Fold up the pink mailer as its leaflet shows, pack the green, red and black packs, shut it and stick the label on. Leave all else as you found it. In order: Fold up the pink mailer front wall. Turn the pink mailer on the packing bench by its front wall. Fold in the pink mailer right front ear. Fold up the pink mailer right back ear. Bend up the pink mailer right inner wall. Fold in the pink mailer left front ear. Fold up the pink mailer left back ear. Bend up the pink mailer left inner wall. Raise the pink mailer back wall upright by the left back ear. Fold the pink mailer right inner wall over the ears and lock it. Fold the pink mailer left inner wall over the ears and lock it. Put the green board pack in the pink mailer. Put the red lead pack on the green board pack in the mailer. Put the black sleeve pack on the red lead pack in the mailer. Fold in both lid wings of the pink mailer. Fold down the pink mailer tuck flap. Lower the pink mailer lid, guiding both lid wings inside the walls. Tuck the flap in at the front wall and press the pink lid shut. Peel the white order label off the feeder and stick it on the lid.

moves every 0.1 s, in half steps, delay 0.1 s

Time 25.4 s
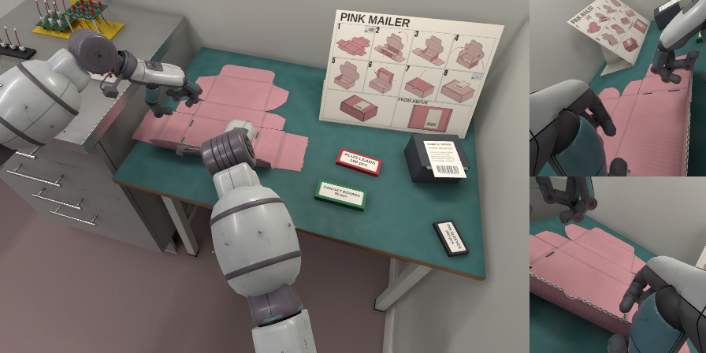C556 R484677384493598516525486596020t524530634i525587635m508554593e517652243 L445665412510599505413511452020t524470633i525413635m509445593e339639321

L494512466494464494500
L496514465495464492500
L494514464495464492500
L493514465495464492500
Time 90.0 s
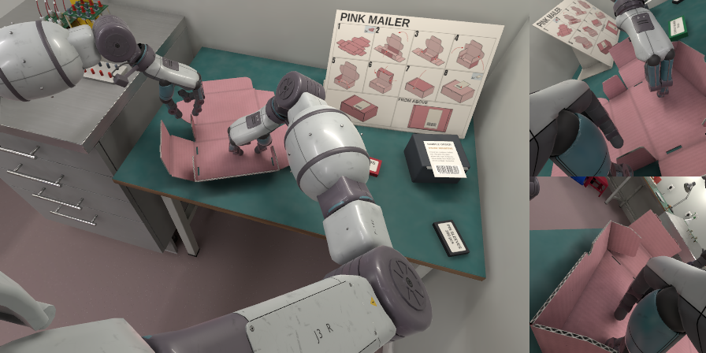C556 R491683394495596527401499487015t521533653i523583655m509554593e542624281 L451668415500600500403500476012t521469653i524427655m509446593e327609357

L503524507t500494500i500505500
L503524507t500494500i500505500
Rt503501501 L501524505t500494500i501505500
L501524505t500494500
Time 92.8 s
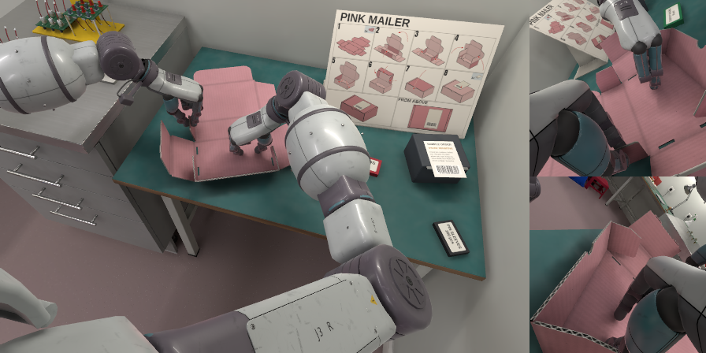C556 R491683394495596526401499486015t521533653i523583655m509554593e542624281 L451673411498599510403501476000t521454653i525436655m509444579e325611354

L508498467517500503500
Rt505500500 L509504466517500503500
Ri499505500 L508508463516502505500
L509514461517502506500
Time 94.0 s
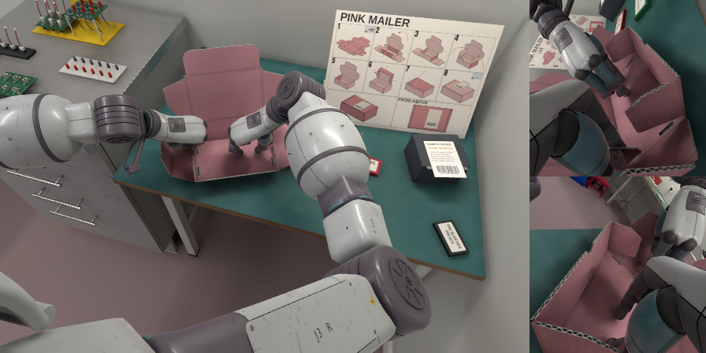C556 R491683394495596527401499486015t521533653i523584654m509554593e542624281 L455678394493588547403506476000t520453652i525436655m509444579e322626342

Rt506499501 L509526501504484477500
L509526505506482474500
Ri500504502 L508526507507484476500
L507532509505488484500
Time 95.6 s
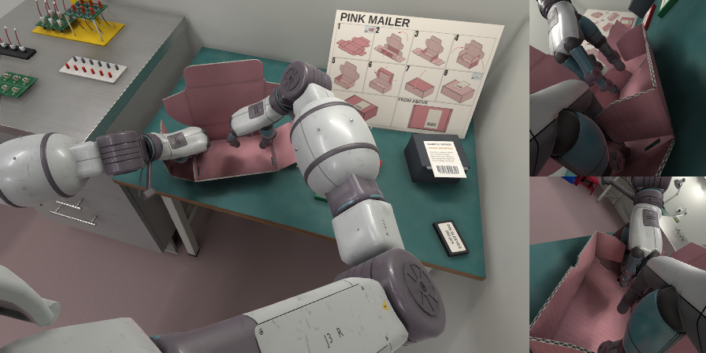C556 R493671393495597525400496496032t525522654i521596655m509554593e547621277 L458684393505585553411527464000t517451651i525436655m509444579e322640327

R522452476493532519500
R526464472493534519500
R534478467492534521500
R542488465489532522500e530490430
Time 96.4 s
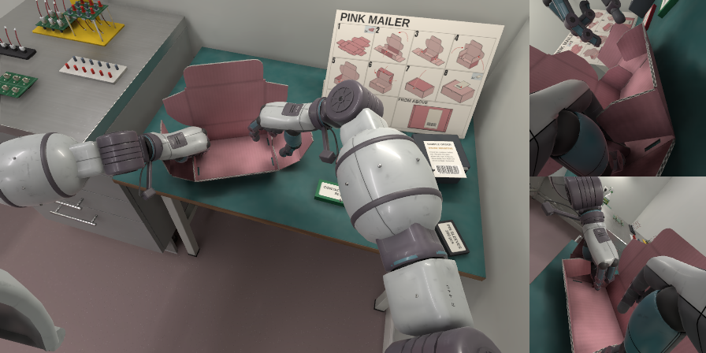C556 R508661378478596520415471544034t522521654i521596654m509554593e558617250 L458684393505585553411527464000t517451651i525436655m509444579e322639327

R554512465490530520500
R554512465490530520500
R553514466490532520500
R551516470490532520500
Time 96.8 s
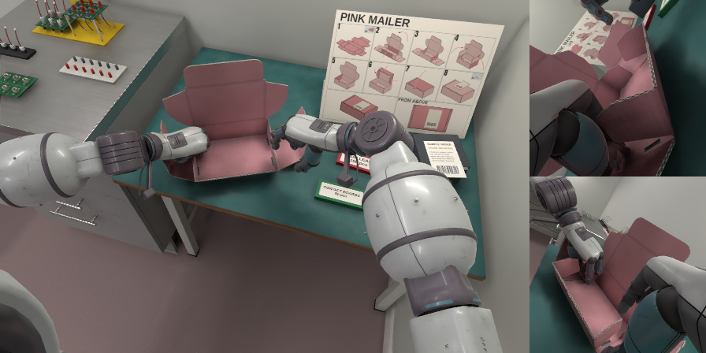C556 R518662370469593520432464564034t522521654i521596654m509554593e561615235 L458684393505585553411527464000t517451651i525436655m509444579e322639327

R548518475489532519500 L499528506495502509500
R548520482487532518500e510482457 L500526507490502517500
R546524493485532514500 L502526508488502521500
R545528499485532514500 L504526509488502521500
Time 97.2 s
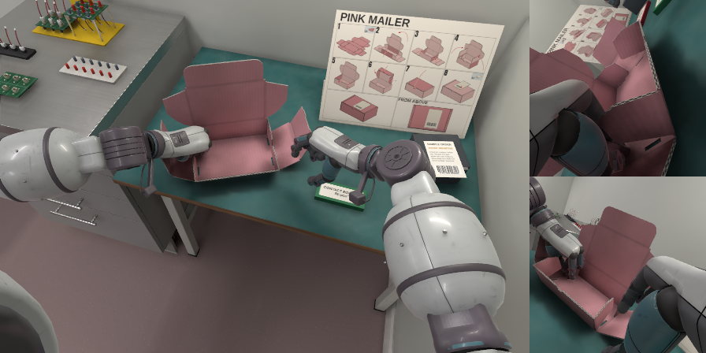C556 R528665366462590520454463580034t522521654i521596654m509554593e562611226 L458684394498587549409518463000t517451651i525436655m509444579e325636332

R542532504483532513500 L503524507485500521500
R540534510482534510500 L501524505485500521500
R539534516482534510500 L501524505487502522500
R537532520483532509500 L501526505488502521500
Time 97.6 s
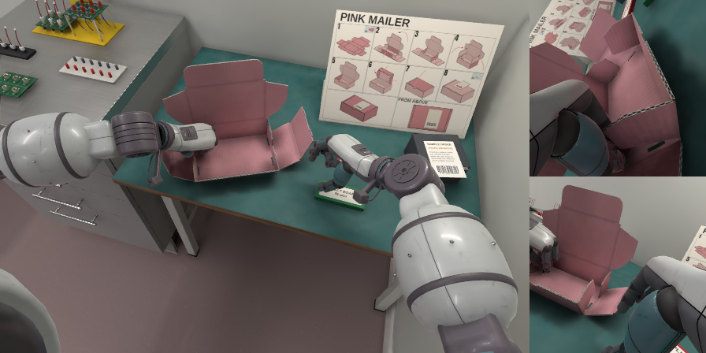C556 R536671367458589518478471593034t522521654i521596654m509554593e563609224 L459684394486589543408503462000t518452652i525436655m509444579e331632339

R523528535486524508500 L498526503489500514500
R504522551490518505500
R487518560
R479510558498504499500
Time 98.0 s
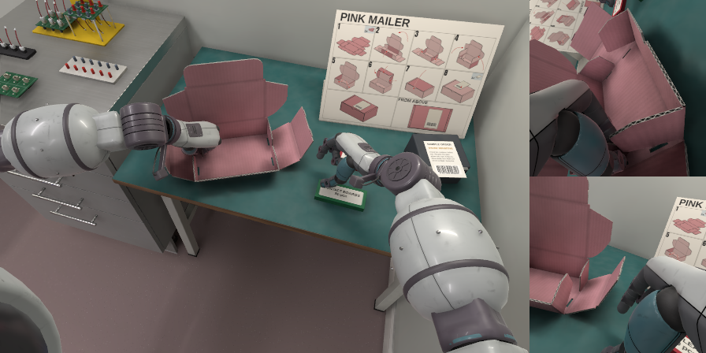C556 R538675376456588517492478597034t522521654i521596654m509554593e563612232 L459684395481590540408498462000t518453652i525436655m509444579e334631341

R485506537
hold
hold
R502504501
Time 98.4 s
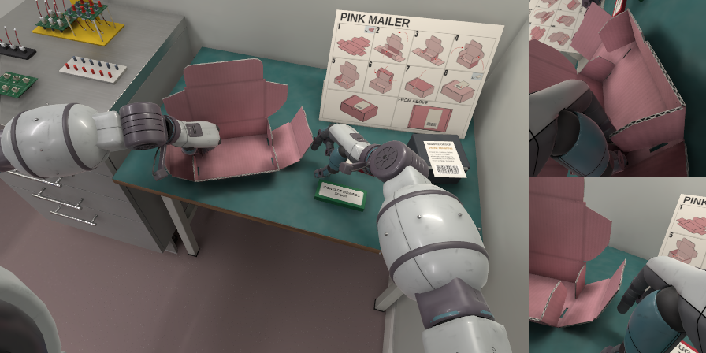C556 R536675380457589517492478597034t522521654i521596654m509554593e561614236 L459684394482590540408498462000t518453652i525436655m509444579e334631341

hold
hold
R501504503
R501506503
hold
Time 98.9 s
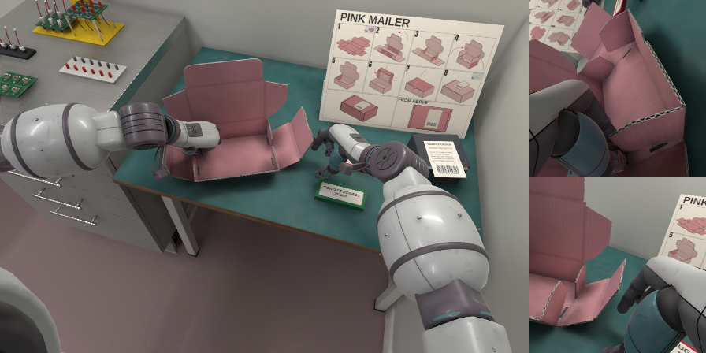C556 R536676380457589517492478597034t522521654i521596654m509554593e561614236 L459684395482590540408498462000t518453652i525436655m509444579e334631341

hold
hold
R483498497 L496530500
R465494493498502499500 L496532500
R452494487498508492500 L496534500
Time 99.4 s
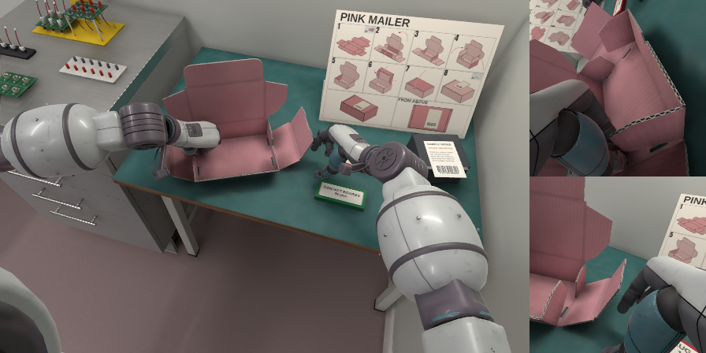C556 R534675380457589517492478597034t522521654i521596654m509554593e562613235 L459684395482590540408498462000t518453652i525436655m509444579e334631341

R445496486497514486500
R444496485498518485500i500499500
R445498486499518486500
R451498489503520483500e461560465
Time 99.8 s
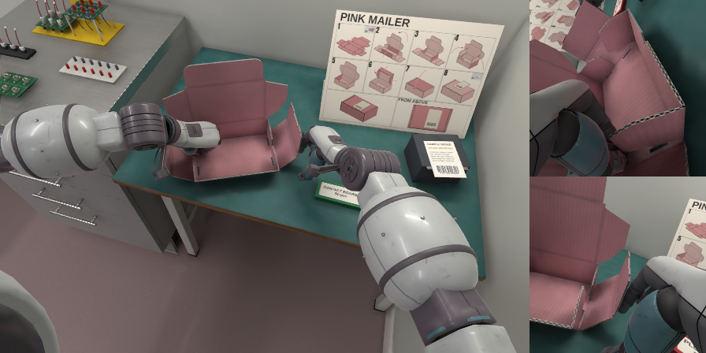C556 R523674376467593519501480598034t522521654i521597654m509554593e564610230 L459684395482590540408498462000t518453652i525436655m509444579e334631341

R456498492509524482500e432596457
R459498494511526481500e412610457
R457500493514528480500e398614460
R461498500520524479500i501498500
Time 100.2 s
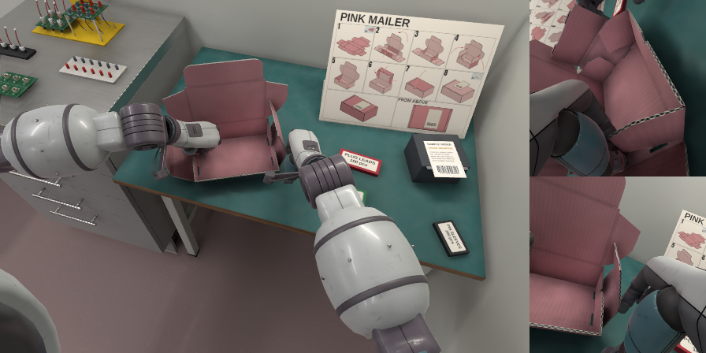C556 R515672374483594530515472595034t521520654i521597655m509554593e547630222 L459684395482590540408498462000t518453652i525436655m509444579e334631341

R467500508525516482500
R475494518529506482500
R481496524531498484500
R481498524527488486500
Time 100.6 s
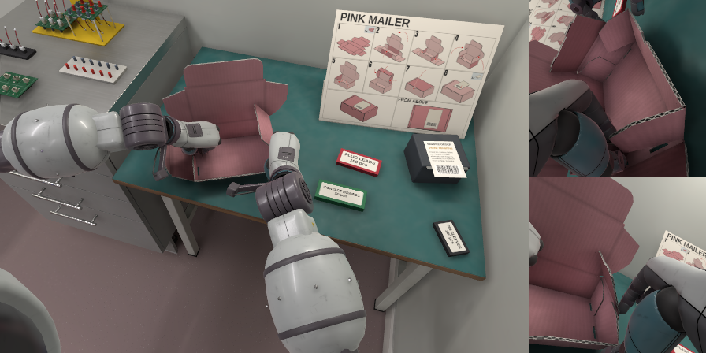C556 R509670376499588548519453586034t521520654i521595654m509554593e529645216 L459684395482590540408498462000t518453652i525436655m509444579e334631341

R479500523518474490500
R476502521508468491500
R477502519500466493500
R473504514490468494500
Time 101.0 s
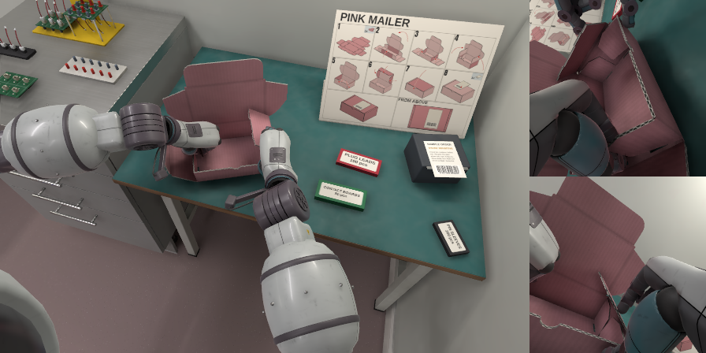C556 R504669381496582558500442582035t521520654i521596654m509554593e539638220 L459684395481590540408498462000t518453652i525437655m509444579e334631341

R474504512481470493500
R477506514475474492500t501501499
R490510517469480493500e572414583
R497512517466484491500e548434580
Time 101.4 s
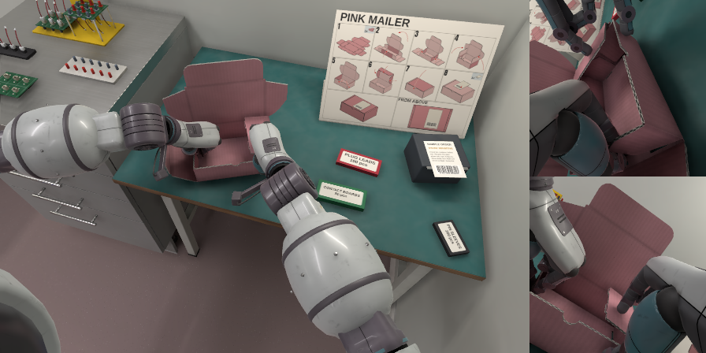C556 R498669382491589545480454587035t521519653i522596654m509554593e557620235 L459684395481590540408498462000t518453652i525436655m509444579e334631341

R499514518464488490500t501502500e532450580
R499514518463494487500e517466577
R501514517465498484500
R501510514473500486500t500502500
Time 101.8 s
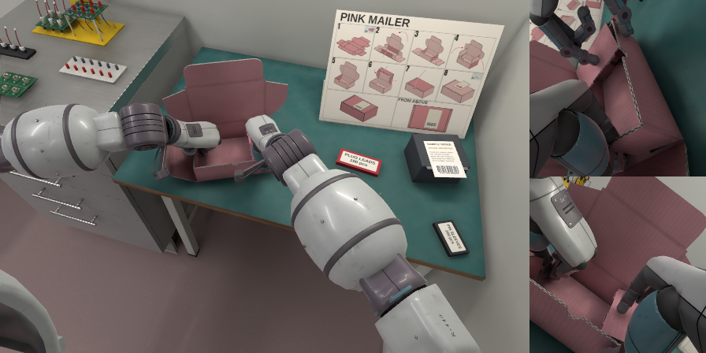C556 R498672383497598521471479593034t522520653i522595654m509554593e561612250 L459684395481590540408498462000t518453652i525436655m509444579e334631341

Ri499500501
R501504505t499502500
R504502505498500499500
Ri499501500
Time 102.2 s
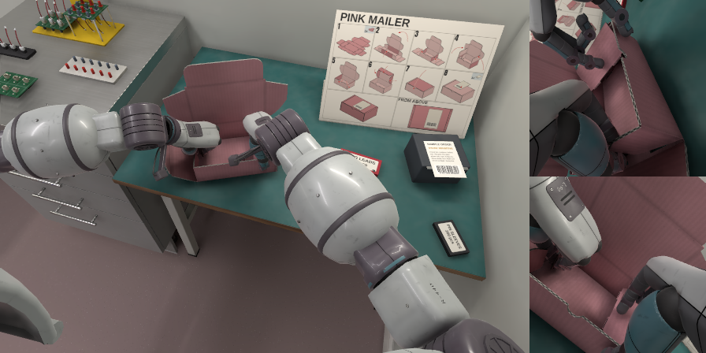C556 R498673384501599513471488595034t522520653i521595655m509554593e561612253 L459684395482590540408498462000t518453652i525436655m509444579e334631341

R501504505
Rt499502500
Ri500501499
R503510507495502492500i500501499
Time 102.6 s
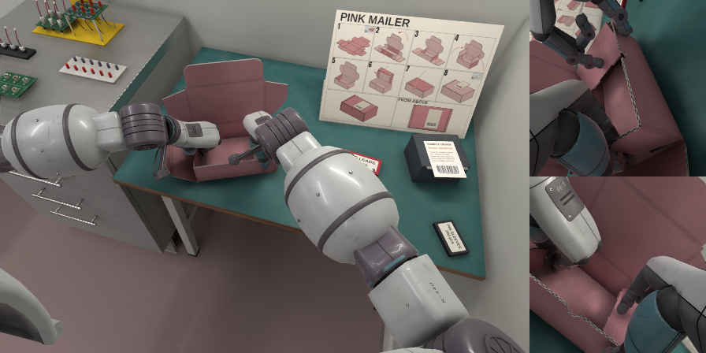C556 R498673384502599513470488595034t522520653i521595655m509554593e561612253 L459684395482590540408498462000t518453652i525436655m509444579e334631341

R503516511488506481500t499502500
R501522514484510472500i500501500
R501526514485512467500
R503524511489510472500t499502500
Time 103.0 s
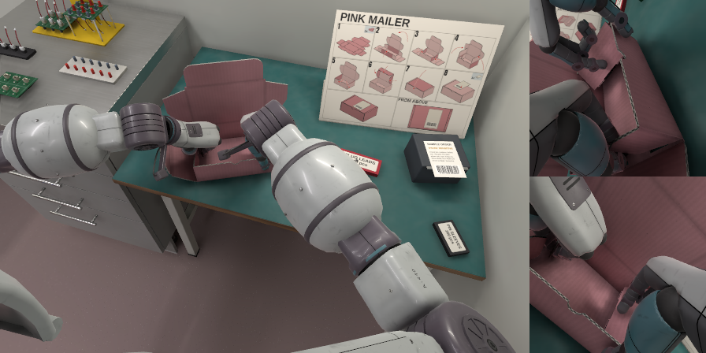C556 R499676385519598504475501597035t521520653i521596654m509554593e556616261 L459684395482590540408498462000t518453652i525436655m509444579e334631341

R508516510493508480500
R515506507
R516494508498502499500
R521486508497502505500i499500500
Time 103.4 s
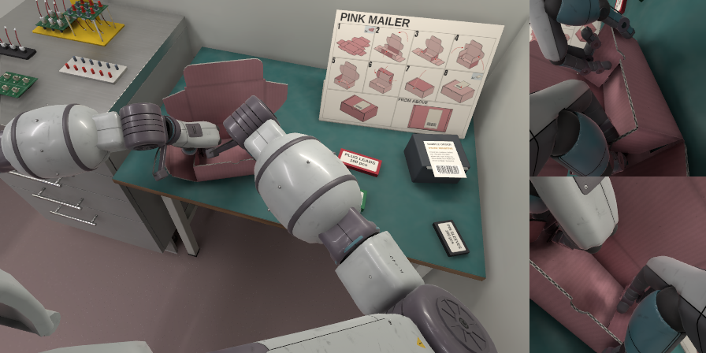C556 R501676386527596500479506597035t521520653i523596655m509554593e554618264 L459684395482590540408498462000t518453652i525436655m509444579e334631341

R523484509497502510500i498500500
R525488508496502514500
R527492509497502517500
R525496508499502513500t500503500i497500500
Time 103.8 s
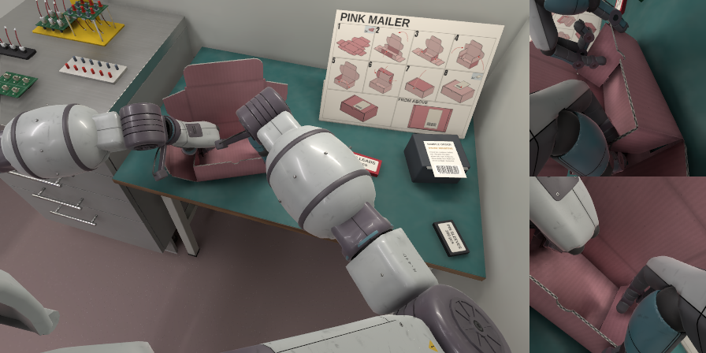C556 R503673386518598498478506597035t521520653i523596655m509554593e557615263 L459684395482590540408498462000t518453652i525436655m509444579e334631341

hold
Ri496500500
R515506507498504499500
hold
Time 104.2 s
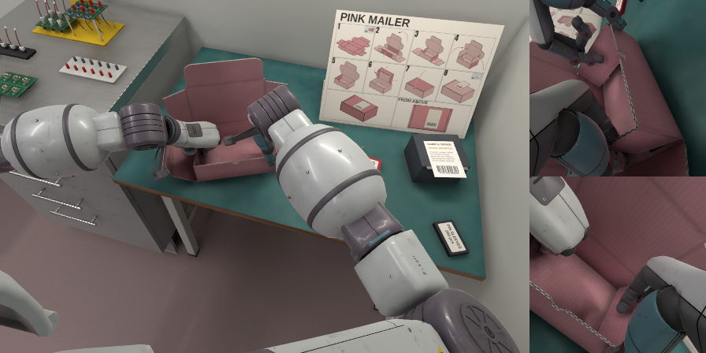C556 R503673386514599498477505597035t522520654i522596655m509554593e558614262 L459684395482590540408498462000t518453652i525436655m509444579e334631341

Ri496500499
hold
R517508503498504503500
R521510501497504510500i496500499
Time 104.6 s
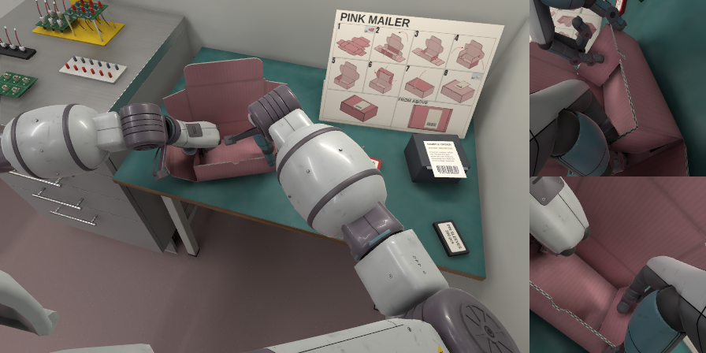C556 R503673386513599498477505597035t521520654i522596655m509554593e558614262 L459684395482590540408498462000t518453652i525436655m509444579e334631341

R520518498498504508500t499503499
R516526500
R513532501498504496500i496498500
R512536503497504493500i497497500 L495534501
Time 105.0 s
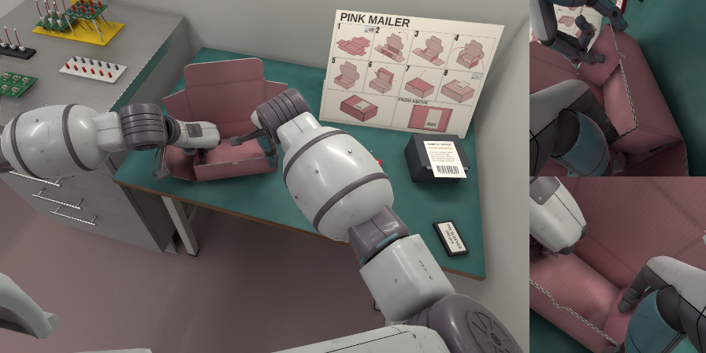C556 R504675385509600498476504597033t521522653i521597654m509554593e558614260 L459684394482590540408499462000t518453652i525436655m509444579e334631341

R511532504
R513524505t501500500i497498500
R514516504498504496500
R517508503496504495500t501500500m500501501
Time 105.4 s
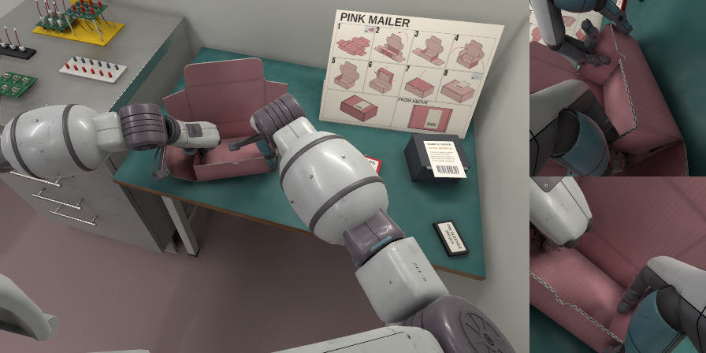C556 R504677386511599499476503597032t521522653i521595654m509554592e557615260 L459684394482590540408499462000t518453652i525436655m509444579e334631341

R519502504
R520500505t500499501
R520500505
hold
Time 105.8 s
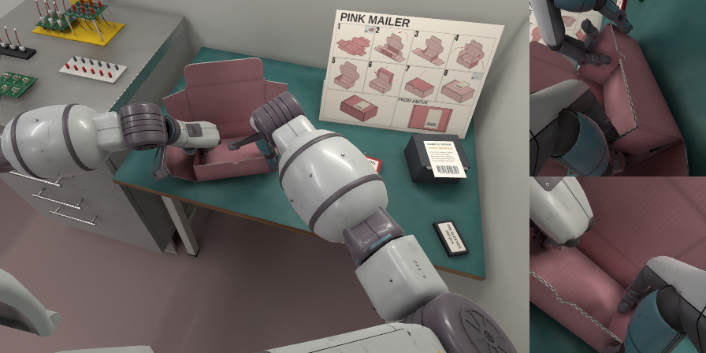C556 R504676385512599498476505597034t521521653i521595655m509555593e558614261 L459684395482590540408499462000t518453652i525436655m509444579e334631341

R517504506499506497500
hold
hold
R517506503
R516512505
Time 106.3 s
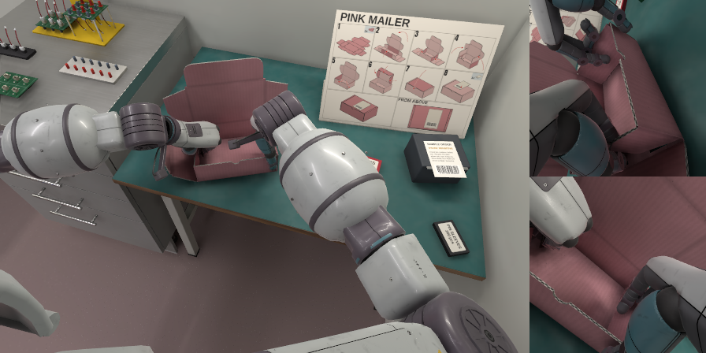C556 R504676386512599497476506597034t521521654i522595655m509555593e558614261 L459684395482590540408498462000t518453652i525436655m509444579e334631341

R513518505i496500500
R514524504
R512528503
R512532503496504500500
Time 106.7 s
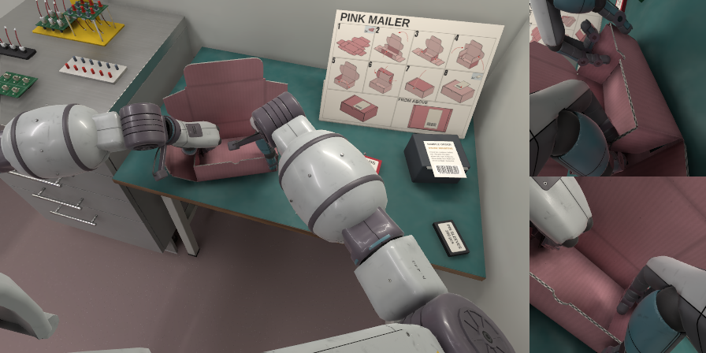C556 R504676386513599499477504597033t521520654i521594655m509555593e557615261 L459684394482590540408499462000t518453652i525436655m509444579e334631341

R512534503495504501500t500500499i496502499
R509536501493504503500i496503499
R506538501m500500501
R506538501
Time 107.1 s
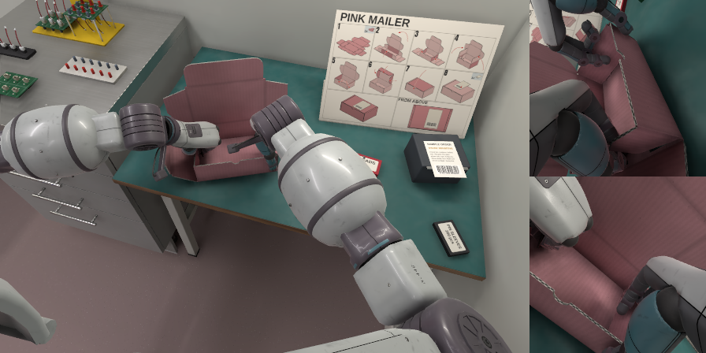C556 R504677386512599501477501597035t521520653i521595655m509554593e557616260 L459684394482590540408499462000t518453652i525436655m509444579e334631341

R507536500i496502499m499500501
hold
hold
Rt501501500i499499500m501500500
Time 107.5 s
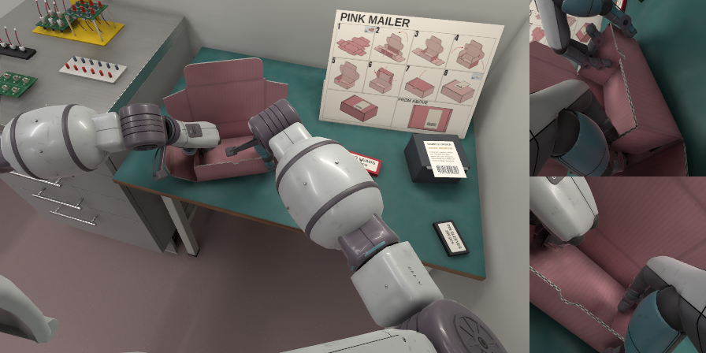C556 R503680386512599500477503597036t521520653i521598654m508554592e556617260 L459684394482590540408499462000t518453652i525436655m509444579e334631341

Rt500505500i500494500m501500499
Rt500510499i501490499m501500496
Rt501511499i502488499
Rt500507500i501495500m501500496
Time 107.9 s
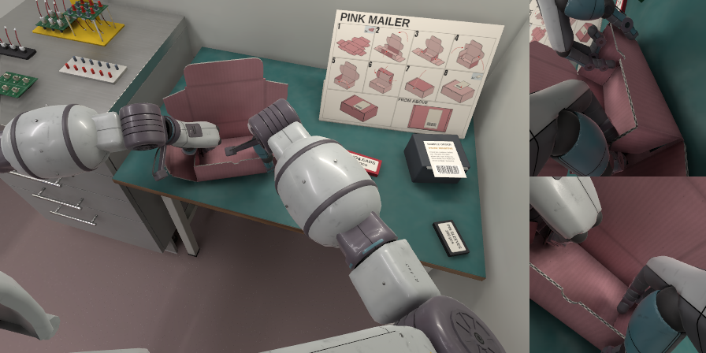C556 R503680386513599499477504597030t522523653i522591654m508555591e556617261 L459684394482590540408499462000t518453652i525436655m509444579e334631341

Rm501500496
Rt500504500i499503501
Rt500503499i499504500m501500496
R515506502t500502499i499504500e507490497
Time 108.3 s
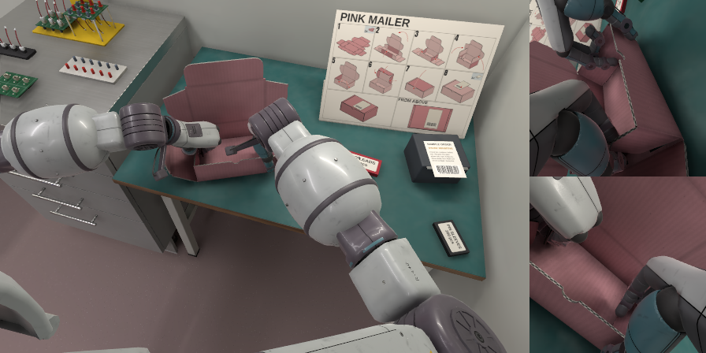C556 R503680386513599498476505597029t522523653i522589654m508556588e556617261 L459684394482590540408499462000t518453652i525436655m509444579e334631341

R517496499m501498498
R521490501t499501500i499502500m500497500
R522488502i499502500m500498501
R526492504t500501500i499500500m500499502
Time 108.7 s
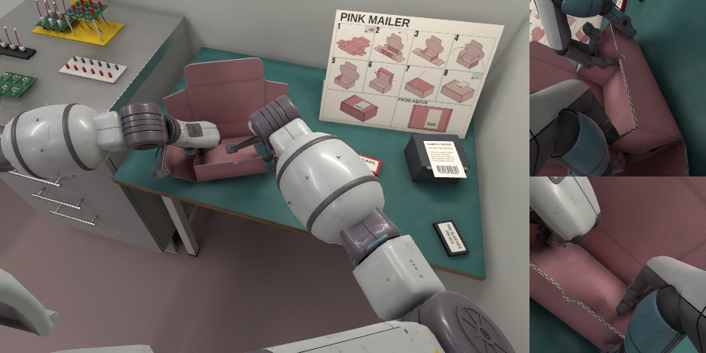C556 R503678385513599497476506597030t522523653i522592654m508555587e558614261 L459684395482590540408498462000t518453652i525436655m509444579e334631341

R523500504t500498500i499502500m501500502
R514508504m501500503
R510510503t500497500i499503500m500500504
Rm500501504
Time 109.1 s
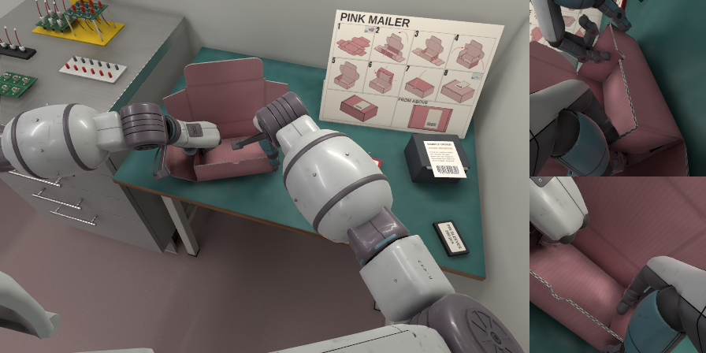C556 R506676385511599498477505597031t521522653i522593654m509554590e558613260 L459684395482590540408498462000t518453652i525436655m509444579e334631341

Ri498504500m500501505
hold
Ri498504501
R509512505
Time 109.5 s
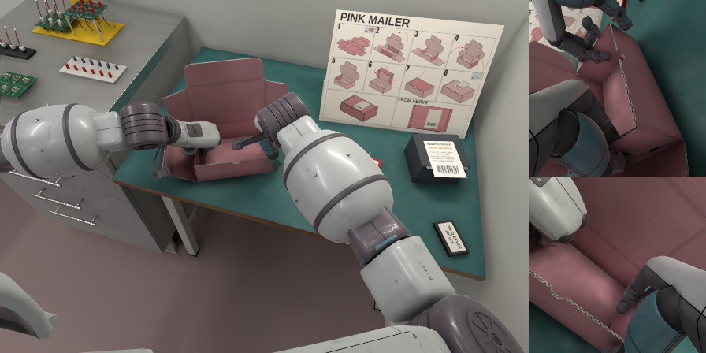C556 R506676385511599498477505597033t521521653i523594654m509555595e558613260 L459684395482590540408498462000t518453652i525436655m509444579e334631341

R508516507i497505500
R507520509i497505500m499500500
R508526507
R508532507i496507500m499500500
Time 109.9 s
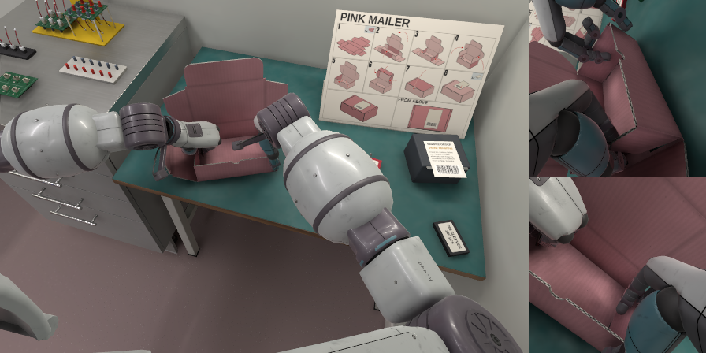C556 R506676386511599499478504597032t521521653i523593655m509554594e558614260 L459684394482590540408498462000t518453652i525436655m509444579e334631341

R506534506
R504536505i495509500
R501538503i495510500m499501500
R498538503i494511500
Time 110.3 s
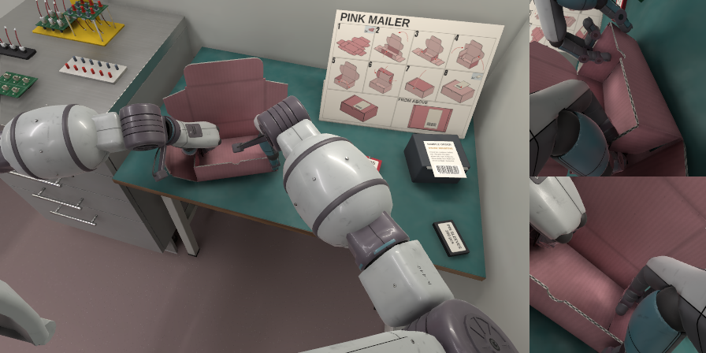C556 R506677386510599501478501598031t521521653i523591655m509554593e558614259 L459684394482590541408499462000t518453652i525436655m509444579e334631341

R496538502t500500501i494512500
R495538501i494513500m499501500
R492538502i494514499
R492536502i494515500
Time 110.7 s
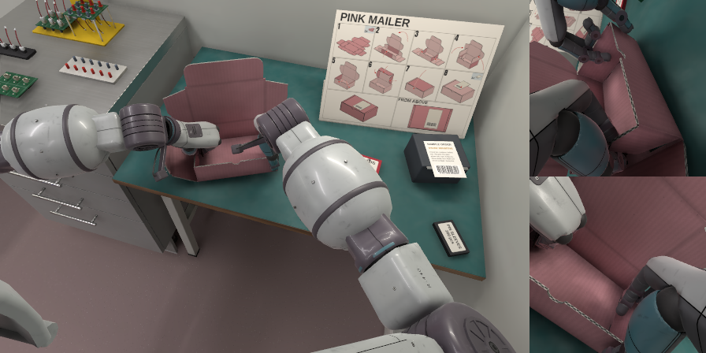C556 R505677386510600502479500598032t521520654i522592655m509555593e558615259 L459684394482590541408499462000t518453652i525436655m509444579e334631341

R493524500i494515499
R494508499t500500499
R496494500i496502499m499500501
R496480500491498499500t501501499i499494500
